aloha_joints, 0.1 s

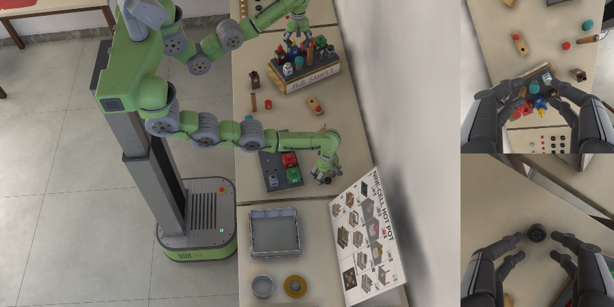R joints -3 48 9 23 151 96 -56, 663 -166 21, 0 0 -100, -86 -50 0, 44, tips 18 -30 146, 18 30 147, -18 30 147, -18 -29 146. L joints 15 29 76 10 65 -154 44, 592 336 311, 0 0 -100, -99 11 0, 42, tips 18 29 147, 18 -29 147, -18 -29 147, -18 29 147. Torso joints 749. Base. Camera 424 -1126 1612, -9 57 -82, 99 -1 -11
[0.266, 0.506, 1.329, 0.179, 1.142, -2.691, 0.770, 0.33, 0.018, 0.029, 0.147, 0.018, -0.029, 0.147, -0.018, -0.029, 0.147, -0.018, 0.029, 0.147, -0.053, 0.843, 0.154, 0.401, 2.637, 1.674, -0.982, 0.35, 0.018, -0.030, 0.146, 0.018, 0.030, 0.147, -0.018, 0.030, 0.147, -0.018, -0.029, 0.146, 0.749, 0.000, 0.000, 0.000]

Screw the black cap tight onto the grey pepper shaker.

[0.266, 0.506, 1.329, 0.178, 1.142, -2.691, 0.770, 0.34, 0.018, 0.029, 0.147, 0.018, -0.030, 0.147, -0.018, -0.028, 0.147, -0.018, 0.028, 0.147, -0.054, 0.892, 0.098, 0.375, 2.654, 1.632, -0.963, 0.35, 0.019, -0.030, 0.146, 0.018, 0.031, 0.146, -0.018, 0.030, 0.147, -0.018, -0.030, 0.146, 0.749, 0.000, 0.000, 0.000]
